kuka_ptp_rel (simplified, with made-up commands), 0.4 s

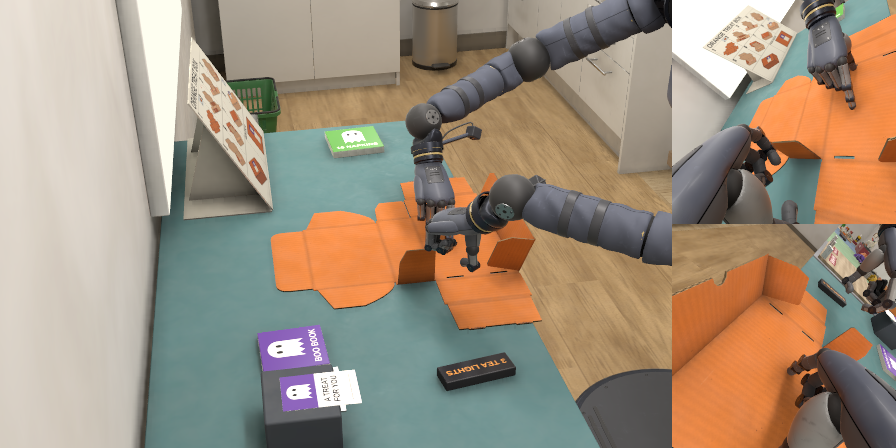R joints 56 24 -69 64 94 -64 -68, 566 -68 13, 1 1 -100, -7 100 1, 72, tips 17 -13 122, 15 104 124, 6 44 74, -10 40 66, -22 39 60. L joints 44 42 -49 89 72 -52 -22, 594 165 88, 10 -11 -99, -62 77 -15, 26, tips 16 -18 106, 16 -75 108, 7 -43 74, -10 -40 67, -22 -39 60. Torso joints 745. Base. Camera 875 1506 952, -5 -87 -50, -100 8 -4

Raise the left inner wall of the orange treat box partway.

R: PTP_REL {A1 0.01, A2 -0.04, A3 -0.01, A4 -0.07, A5 0.00, A6 -0.01, A7 -0.02}
R: GRIP(56.5)
L: PTP_REL {A1 -21.03, A2 14.97, A3 7.25, A4 21.09, A5 -17.76, A6 15.65, A7 23.46}
